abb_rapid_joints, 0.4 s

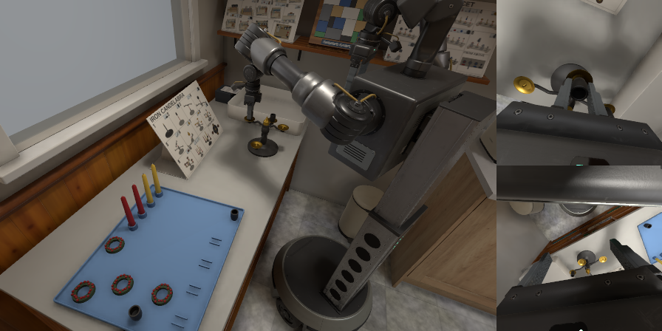R joints 153 3 -84 124 -47 52 -138, 210 14 462, 0 0 -100, -26 97 0, 110. L joints 107 7 -127 76 -60 25 20, 609 130 173, 0 0 -100, 64 -77 0, 28. Torso joints 765. Base. Camera -224 837 766, 58 -50 -64, -61 -79 8
T_ROB_R: MoveAbsJ [153.1,3.2,-83.6,124.2,-46.9,52.3,-138.2], vmax, fine, tool0;
T_ROB_R: g_MoveTo 110.0;
T_ROB_L: MoveAbsJ [107.3,7.0,-127.0,76.0,-59.6,24.7,19.8], vmax, fine, tool0;
T_ROB_L: g_MoveTo 28.4;
Set_torso [764.7];
Set_base [0.0,0.0,0.0];

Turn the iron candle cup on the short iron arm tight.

T_ROB_R: MoveAbsJ [153.2,3.2,-83.5,124.1,-46.9,52.5,-138.2], vmax, fine, tool0;
T_ROB_L: MoveAbsJ [107.6,7.0,-127.6,76.3,-59.0,25.0,-29.7], vmax, fine, tool0;
T_ROB_L: g_MoveTo 18.2;
Set_base [-0.1,0.0,0.0];
